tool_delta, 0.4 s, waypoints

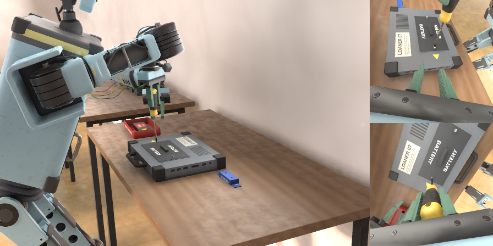R -130 381 1603, 3 100 -1, -49 1 -87, 33. L -132 465 1733, 4 64 -76, -100 1 -4, 30. Base. Camera 584, -1 28 96, 100 5 0

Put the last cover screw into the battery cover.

R500499495503500422468 L500500500 B500500500
